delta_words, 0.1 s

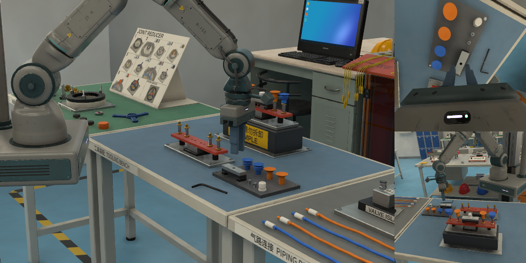R 103 499 1649, -1 100 0, -51 0 -86, 23. Base. Camera 591, 0 27 96, 100 0 0

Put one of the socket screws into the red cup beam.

R right 20 down 18 near 45 ccw 3 B500500500
